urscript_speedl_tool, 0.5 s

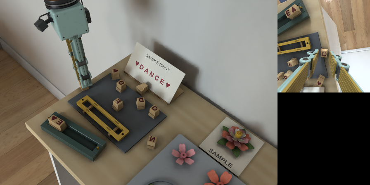R -127 680 645, 18 97 -18, -42 24 88, 35. Camera 727, 5 76 65, 100 -7 0

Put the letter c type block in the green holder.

speedl(in_tool([0.000, 0.000, 0.003, 0.00, 0.00, 0.00]), a=5)
rq_move(241)
